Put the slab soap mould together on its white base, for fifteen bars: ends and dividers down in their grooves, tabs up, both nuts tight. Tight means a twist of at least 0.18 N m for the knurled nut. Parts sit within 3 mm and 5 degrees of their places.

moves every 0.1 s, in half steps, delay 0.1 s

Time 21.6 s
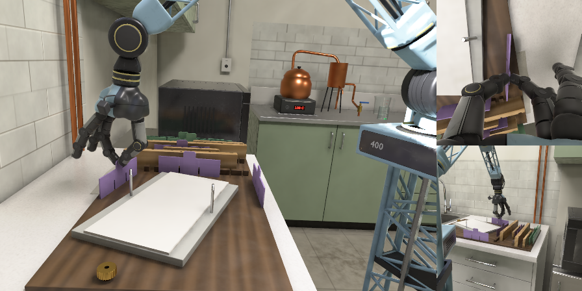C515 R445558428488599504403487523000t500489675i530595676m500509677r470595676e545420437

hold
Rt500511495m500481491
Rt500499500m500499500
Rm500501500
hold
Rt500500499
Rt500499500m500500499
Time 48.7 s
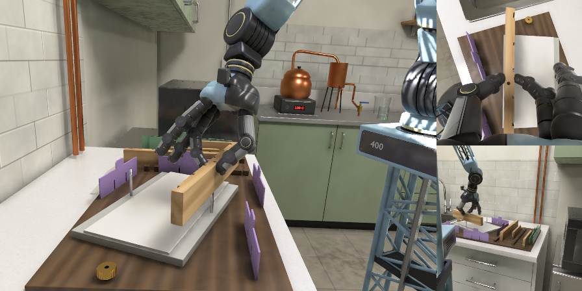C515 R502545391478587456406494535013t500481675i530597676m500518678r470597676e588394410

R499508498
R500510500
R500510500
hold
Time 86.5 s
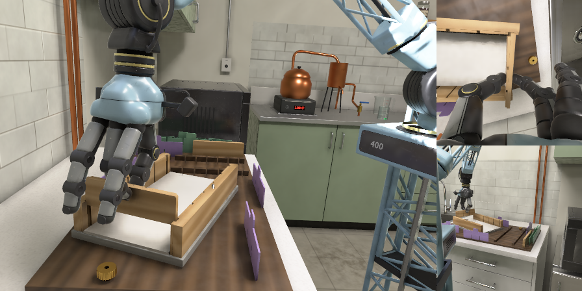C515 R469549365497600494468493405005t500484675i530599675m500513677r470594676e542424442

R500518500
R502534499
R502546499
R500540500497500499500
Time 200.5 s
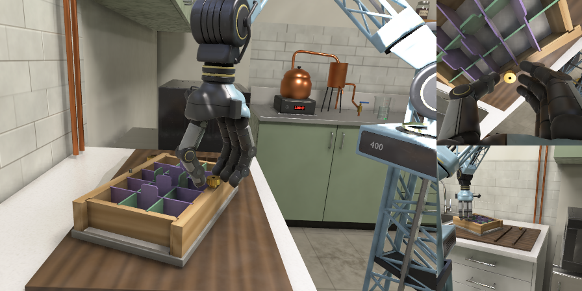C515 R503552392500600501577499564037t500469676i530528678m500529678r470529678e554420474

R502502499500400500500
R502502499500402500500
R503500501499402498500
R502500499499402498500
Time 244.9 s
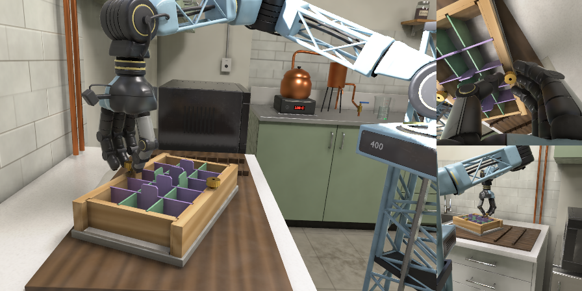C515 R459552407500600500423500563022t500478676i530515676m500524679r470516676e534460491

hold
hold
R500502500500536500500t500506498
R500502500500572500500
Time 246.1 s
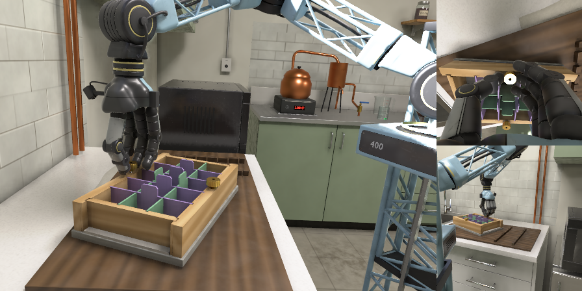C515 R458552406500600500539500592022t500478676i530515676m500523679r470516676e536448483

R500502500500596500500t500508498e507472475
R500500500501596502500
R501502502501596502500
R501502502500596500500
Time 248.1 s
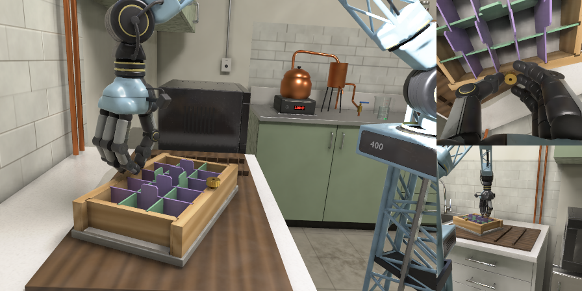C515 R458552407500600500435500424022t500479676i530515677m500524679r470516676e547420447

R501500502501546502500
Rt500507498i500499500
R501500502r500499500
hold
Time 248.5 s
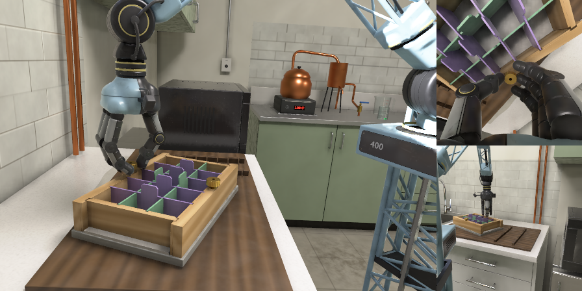C515 R459552407499600501416500446022t500479676i530515676m500524678r470515676e548418442

Rt500505498m500490497
Rt500502499m500496499r500501500
Rt500499500i500501500m500501500
hold
Rt500499500i500502500r500502500
Rt500499500i500502500m500500499r500502500
Rt500497500i500504500m500502500r500504500
Rt500493500i500509501m500506500r500508501
Rt500493500i500510501m500507500r500509501
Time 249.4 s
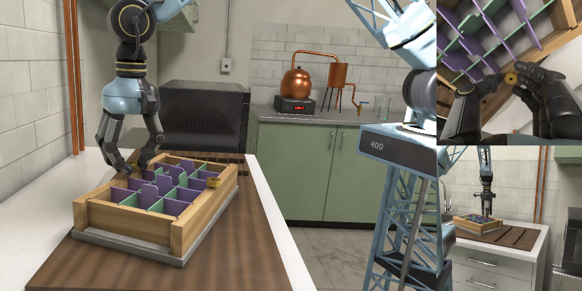C515 R459552407499600501416500446028t500476676i530518677m500528678r470519677e548418442

Rt500494500i500508501m500503500r500508501
Rm500499500
Rm500497500
R500500500500496500500m500497500
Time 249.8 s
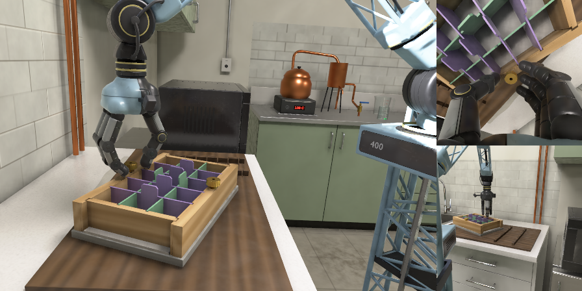C515 R459552407499600501416500446039t500470676i530527678m500531679r470527678e548418442

R500498500499464498500i500501501e494508523
R498496501499426498500
R497496502500404500500
R498496501502400499500
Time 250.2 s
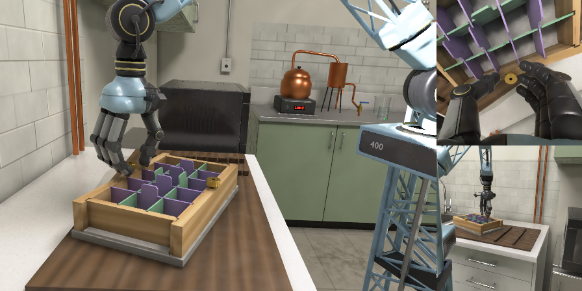C515 R458552408500600500438500421037t500469676i530528678m500529678r470528678e547419446

R499496498502400499500
R497496499500400500500
R498500501499402498500
R498500501499402498500
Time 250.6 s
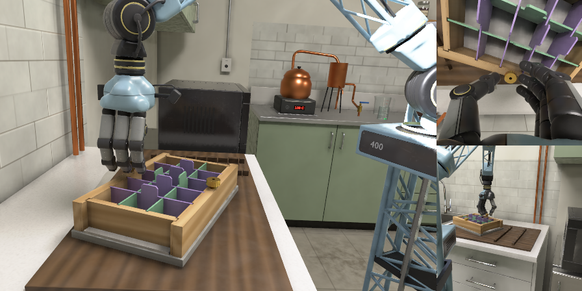C515 R458551407500600501503501400037t500469676i530528679m500529678r470528678e545422454

R497500499500402500500
R499500498500402500500
R499500498500402500500
R499500498502402499500
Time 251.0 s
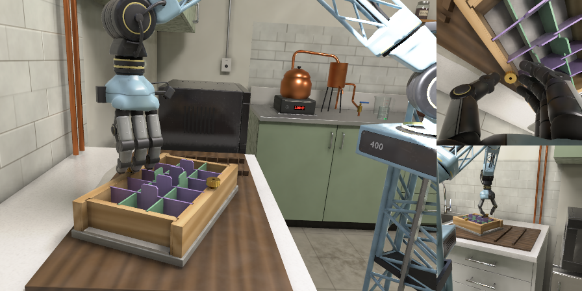C515 R458551407500600501566501425037t500469676i530528679m500529678r470528678e543427462

R499500498500400500500e486534544
R501500497499400498500
R501500497499402498500
R499500498500402500500
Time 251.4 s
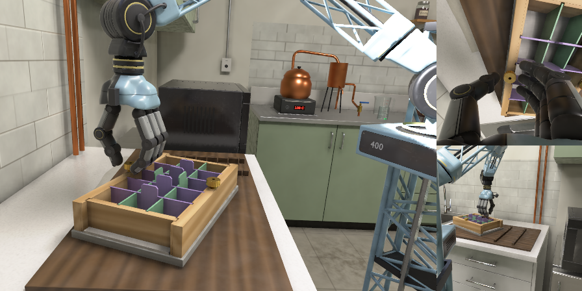C515 R457551407500600500600500494037t500469676i530528679m500529678r470528678e540435473

R502500496500402500500
R502500499500404500500
R502502499502406499500
R501502497502406499500
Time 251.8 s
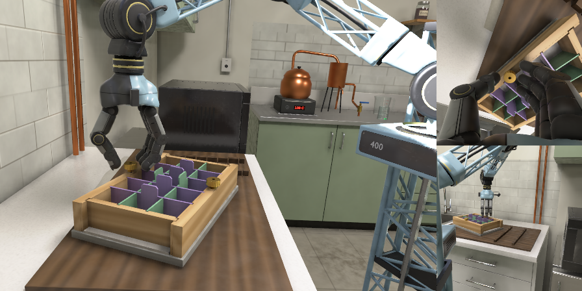C515 R458551407500600501586500551037t500469676i530528679m500529678r470528678e539440478

R502500496500404500500
R502500499500404500500
R504500502500406500500
R503500498499406498500
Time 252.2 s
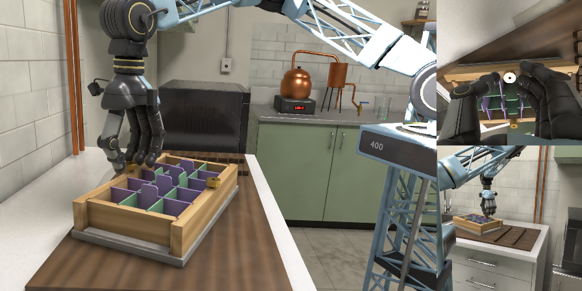C515 R458551407500600501536499593037t500469676i530528679m500529678r470528678e537446483

R503500501499406498500
R501500502500408500500
R503500501500410500500
R502500499502410499500
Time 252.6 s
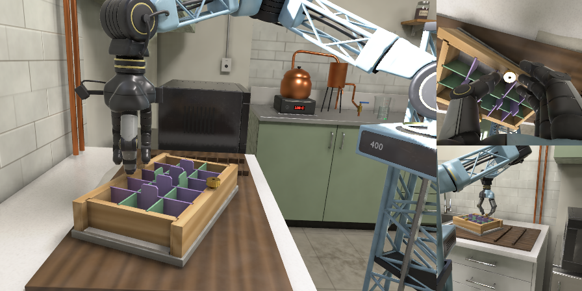C515 R458551407500600500472500596037t500469676i530528679m500529678r470528678e536453488

R503500501502408499500
R501500502500408500500
R502500503500408500500
R501500502500410500500e493536517
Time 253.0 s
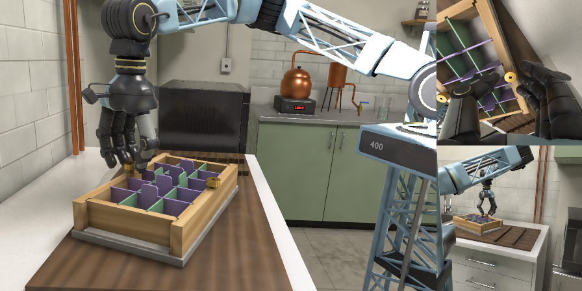C515 R459551407500600500420499560037t500469676i530528679m500529678r470528678e534459491

R501502502502410499500
R501500502502410499500
R501500502502422499500
R500500500500454500500
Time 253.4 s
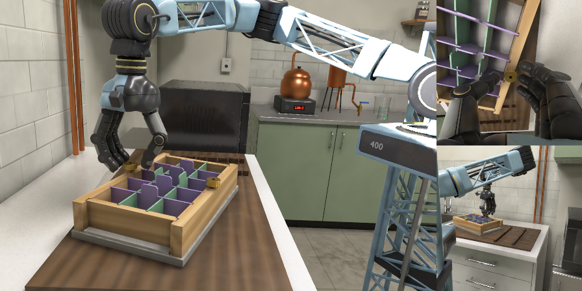C515 R459551407500600501400500501037t500469676i530528679m500529678r470528678e533465494

hold
hold
hold
R499504498t500501500i500498500m500498500
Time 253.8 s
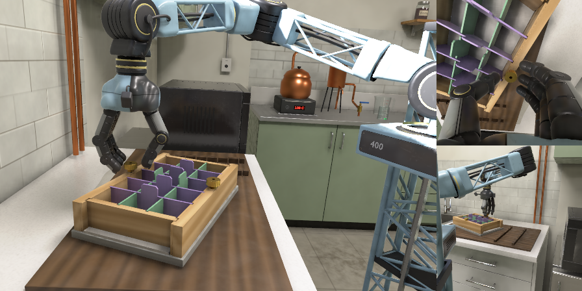C515 R459551407500600501401500488037t500469676i530528679m500529678r470528678e533467495

R499506498501502497500t500505500i500494500m500494500r500496501
R499506498r500493501
R499502498500506500500t500505500i500494500m500494500r500495500
R499500498501536502500t500505500i500495500m500500499r500494500
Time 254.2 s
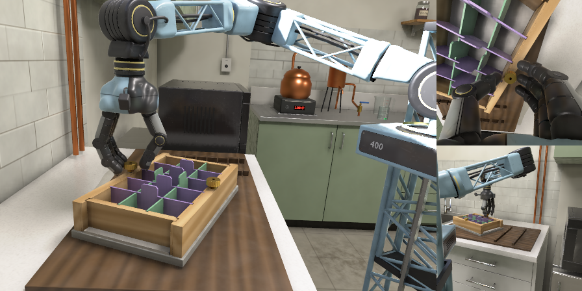C515 R459552407501600501401501489029t500473676i530523679m500525679r470524679e532468494

R501500497500568500500t500505500
R501500497500586500500t500502499i500499499m500497499r500499499
R500500500498590501500t500504498i500498499m500494499r500498499
R500500500501590502500t500508496i500496498m500491498r500497498e506476491
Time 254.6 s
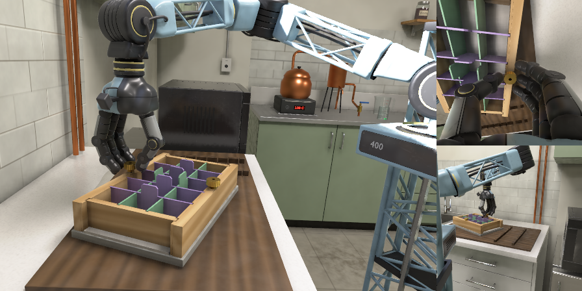C515 R458552407501600501406500535025t500477676i530519678m500525678r470520678e533464493

R500498500500590500500t500510496i500495498r500496498
R499500498500590500500m500491498r500496499
R500498500501590502500
R500498500501592502500
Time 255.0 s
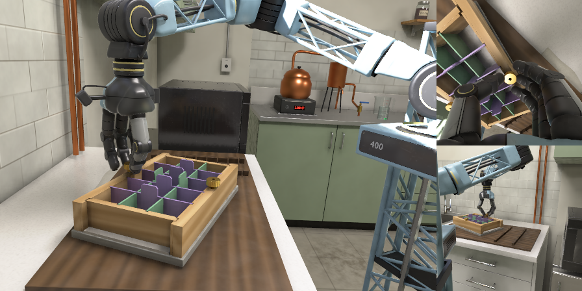C515 R458552406501600501445500583022t500478675i530515676m500524678r470516676e534459490

R500498500498592501500i500499500
R498498501498592501500m500490497
R500498500500594500500
R500500500500594500500
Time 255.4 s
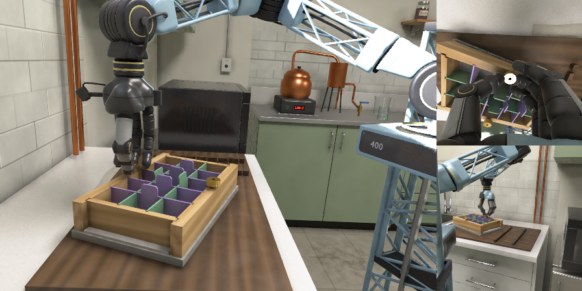C515 R458552406500600501506499600022t500478675i530514676m500524678r470515676e535452487

R501498502501594502500r500499500
R501498502501592502500
R501498502500594500500
R501500502498596501500t500509497
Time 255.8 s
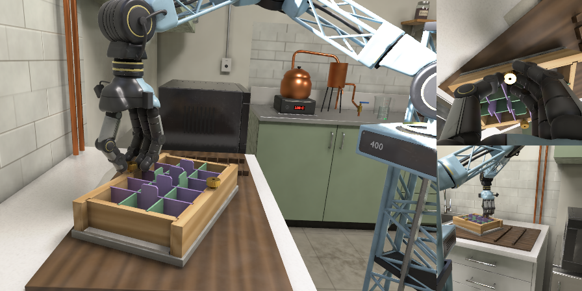C515 R458552406500600501566499575022t500478675i530514676m500523678r470514676e537445481

R501498502500598500500
R501498502501598502500
R501500502501596502500
R501498502501596502500i500499500
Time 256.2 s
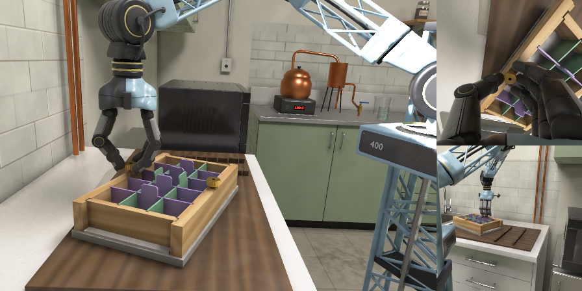C515 R458552407500600501599500517022t500478675i530514676m500523678r470514676e539439475

R501500502500598500500
R503498501500598500500
R503498501500596500500
R503500501501596502500
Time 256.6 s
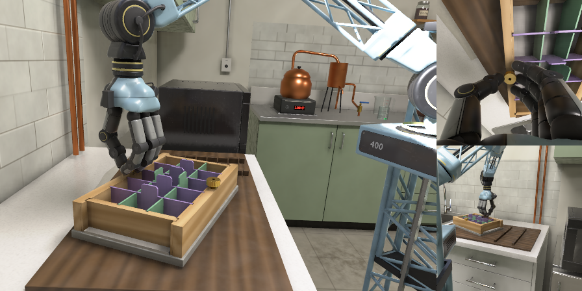C515 R458552407501600501587500451022t500478675i530513676m500523678r470514676e541432468

R503500501501598502500e510476466
R503498501501600502500
R503498501500602500500
R502498499500602500500
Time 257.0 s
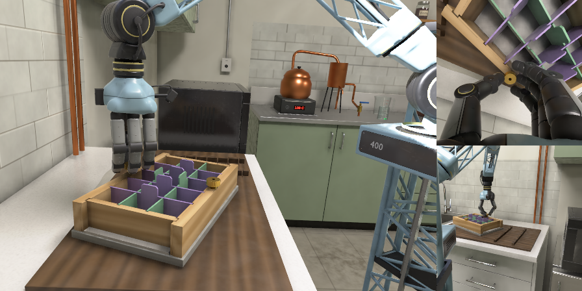C515 R458552407500600501536501407022t500478675i530513676m500524678r470514676e543427461

R502500499500602500500
R502498499501602502500
R503498498501602502500t500506498m500493498
R502498499501600502500t500501500m500498500
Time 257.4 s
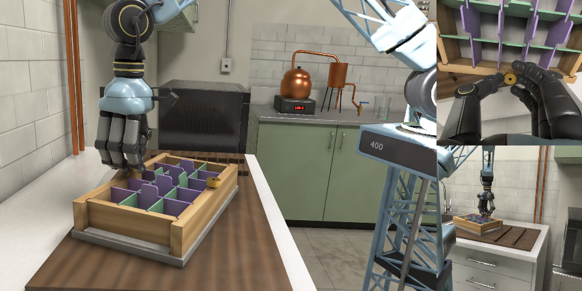C515 R458552407500600501466501406022t500478675i530513676m500524678r470514676e545423452

R502500499500592500500t500499500m500501500
R499498498500530500500i500501500r500501500
R500496500500454500500t500499500i500502500m500501500r500502500
R498494501500408500500m500501500
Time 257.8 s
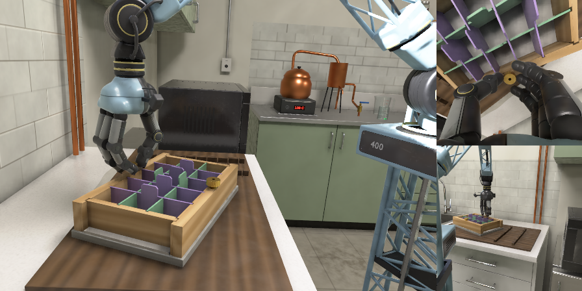C515 R458552407500600501432501427026t500476675i530513676m500525679r470514676e547420446

R499494503500398500500t500497499i500504500m500504500r500504500
R500494500502400499500t500492500i500511501m500506500r500511501
R500498500501400497500i500512501m500504499r500511501
R497500499499402498500t500496500i500510501m500501499r500509501
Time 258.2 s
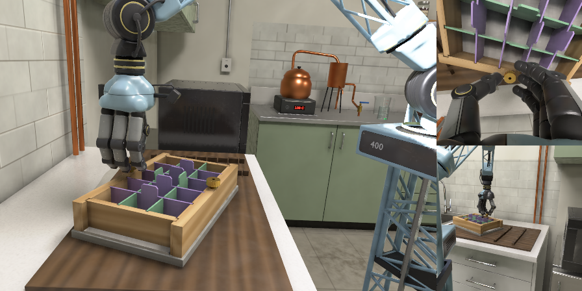C515 R458551407500600501495501400035t500472675i530521677m500530679r470522677e546422453

R498500501499402498500t500499501i500505501m500499500
R500500500500402500500r500502501e489526547
R499500498500400500500i500501501
R500502500499400498500m500499500
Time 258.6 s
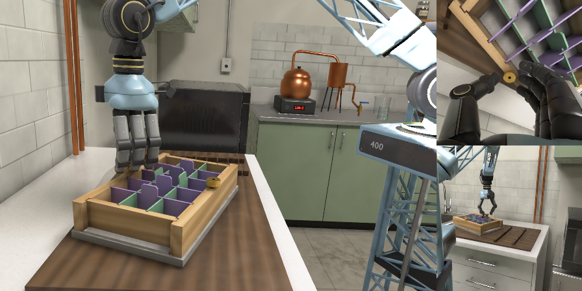C515 R458551407500600501560501420037t500469676i530528678m500529678r470528678e543427462

R500500500499402498500i500501500
R501500497500402500500
R501500497500402500500
R499500498500402500500
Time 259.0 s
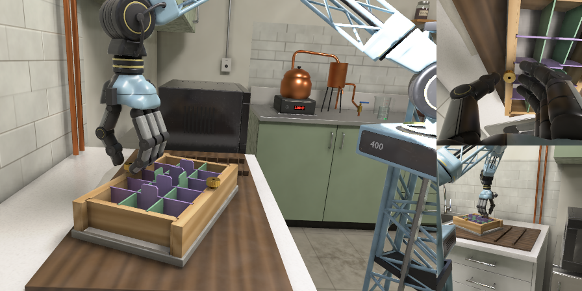C515 R458551407500600501597500477036t500469676i530529678m500529678r470528678e541433470

R500500500499404498500
R502500499499404498500
R502500499499406498500
R502500499500406500500
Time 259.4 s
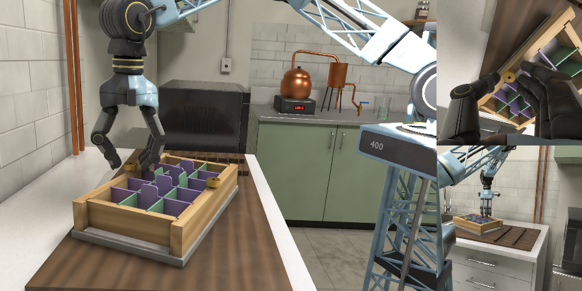C515 R458551407500600501590499543036t500469676i530529678m500529678r470528678e539439477

R502500499500406500500
R501500497500406500500
R500500500499406498500
R500500500499404498500
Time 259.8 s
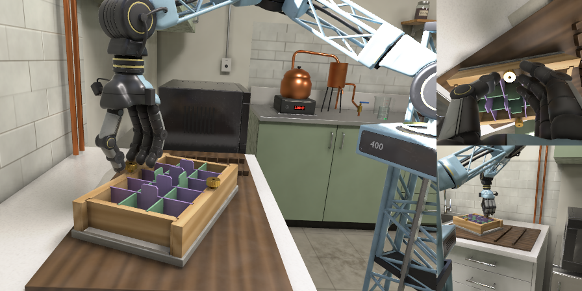C515 R458551407500600501545499589036t500469676i530529678m500529678r470528678e537446483

R502500499500404500500
R502500499500406500500
R502500499500408500500
R501502502500410500500
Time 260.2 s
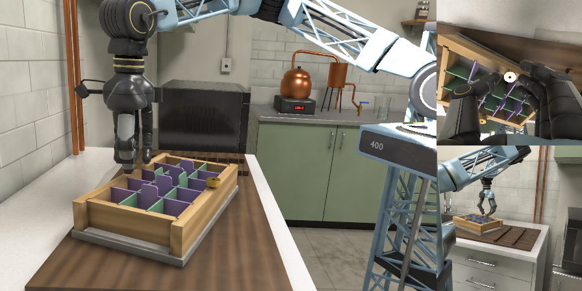C515 R458551406500600501480499598036t500469676i530529678m500529678r470528678e535453487

R501500502500410500500
R501500502502408499500e491538518
R501500502501408497500
R500502500499410498500
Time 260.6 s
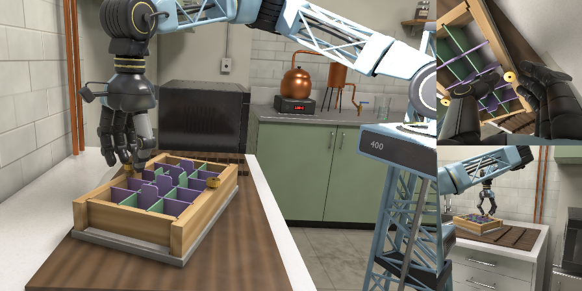C515 R459551407500600501425499566036t500469676i530529678m500529678r470528678e534459491

R500500500500410500500
R502500499500408500500
R500500500502408499500
R501500502501420497500
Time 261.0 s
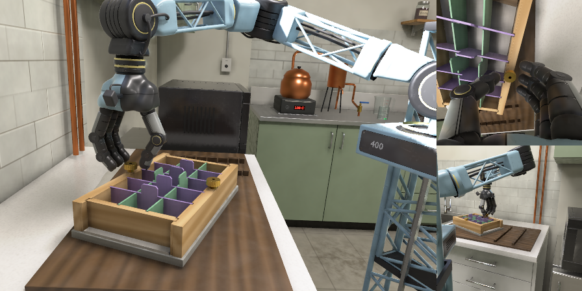C515 R459551407500600501400500508036t500469676i530529678m500529678r470528678e533465494

R500498500500452500500
R500500500
R500502500500498500500
hold
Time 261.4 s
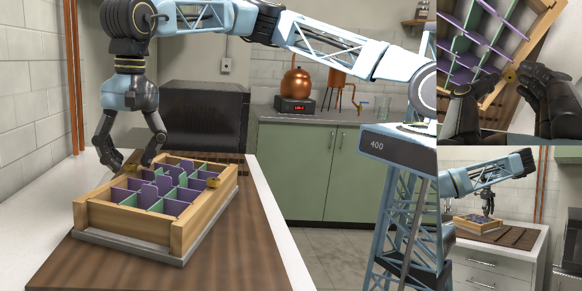C515 R459551407500600501402500479036t500469676i530529678m500529678r470528678e532468495

hold
R500504500500502500500t500502500m500499500r500499500
R500508500t500505500i500496500m500495500r500495500
R500508500t500506500i500493500m500494500
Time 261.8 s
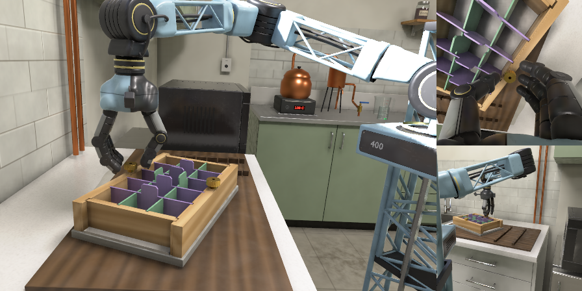C515 R458552407500600501402500480035t500470676i530529678m500528678r470528678e532469495

R502504499500506500500t500506500i500490500m500494500r500495500
R502500499500536500500t500506500i500495500m500494500r500495500
R502500499501570502500t500502500i500499500m500499500r500499500
R500500500501588502500t500504498i500500499m500496498r500499499e504478492
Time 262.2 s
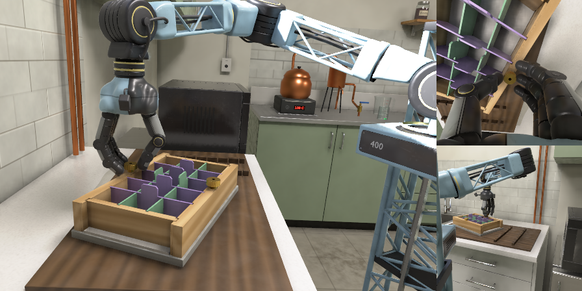C515 R458552407501600501400501495025t500476676i530520678m500524679r470521678e532468494

R500500500500592500500t500508497i500498499m500494498r500497499
R499500498498592501500t500511495i500496498m500492497r500495498
R499498498498592501500t500510496i500497499
R500498500501590502500t500511496i500497499m500491497r500497499
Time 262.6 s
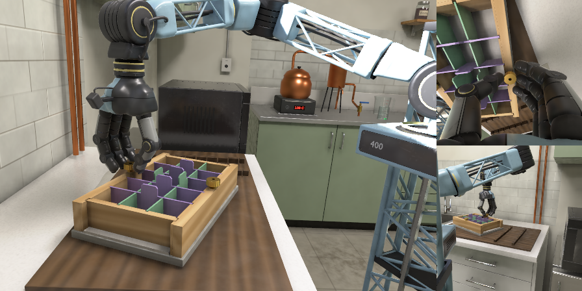C515 R459553407500600501417500556023t500478675i530518676m500524678r470518677e533464492

R498498501500592500500t500510497i500498500
R498498501500592500500
R498498501498592501500t500509497
R498498501501590502500m500490498
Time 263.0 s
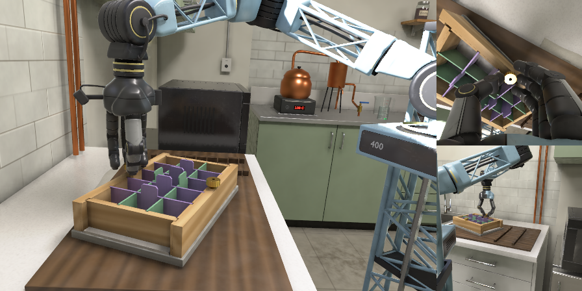C515 R458553406500600501467499594023t500479675i530516676m500525678r470516676e534457489

R499498503501592502500
R501498502500592500500
R501498502498592501500t500510497i500499500r500499500
R499498503500594500500m500489497
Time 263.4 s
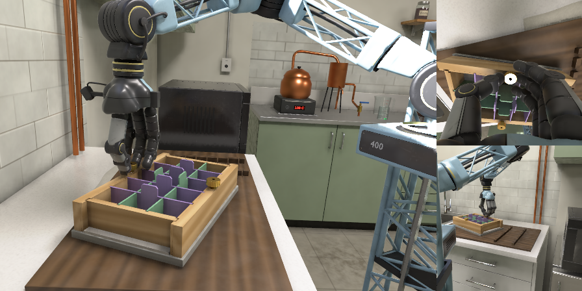C515 R458553406500600501530499595023t500478675i530516676m500524679r470516676e535450485

R501498502500596500500
R501498502500596500500
R501500502501594502500e510470476
R501500502501594502500
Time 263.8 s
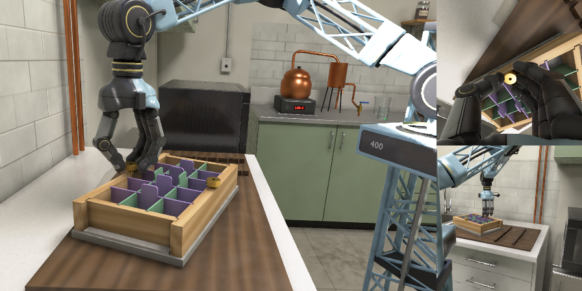C515 R458552407500600501583499556023t500478676i530515676m500524679r470515676e537444480

R503500501500594500500
R503498501500596500500
R503498501500598500500
R503498501501598502500
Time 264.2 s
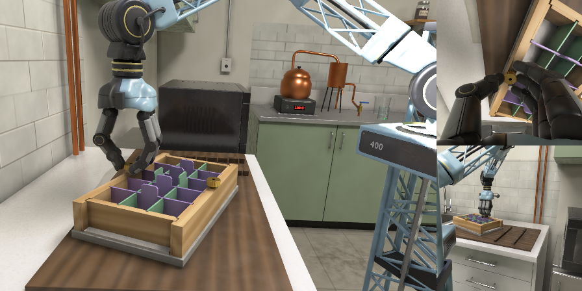C515 R458552407501600501600500493023t500478676i530515676m500524679r470515676e539438474

R503500501501598502500
R502500499501598502500
R503498501500600500500
R503498498500600500500
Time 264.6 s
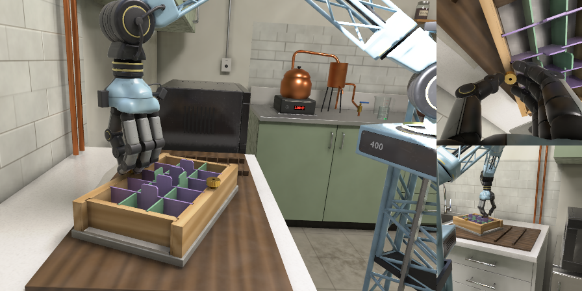C515 R458553407500600501572501431023t500478676i530515676m500524679r470515676e541431467

R503500498500600500500
R502500499501598502500
R503498498501598502500
R502500499501600502500t500509497m500490497
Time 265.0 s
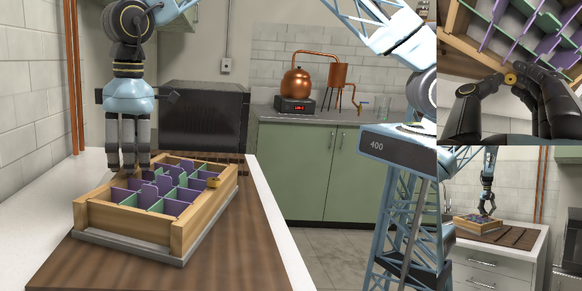C515 R458553407500600501511501401023t500478676i530515676m500524679r470515676e543426459

R502498499501602502500
R501500497501602502500t500504499m500495499
R501498497501602502500t500499500m500499500e508484463
R501498497500574500500i500501500m500501500r500501500
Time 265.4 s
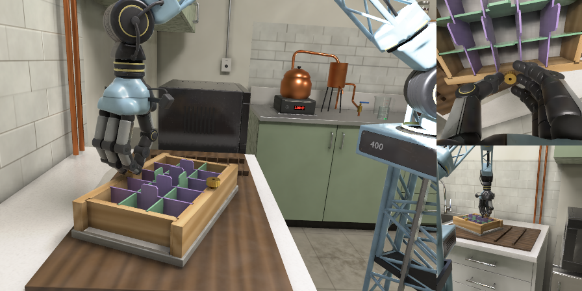C515 R458552407500600501444501417023t500478676i530515676m500524679r470515676e546421450

R500498500500500500500
R500496500500432500500t500500499i500502500m500501500r500502500
R498494501500402500500t500499499i500503500m500502500r500503500
R498494501499398498500t500495499i500507500m500505499r500506500
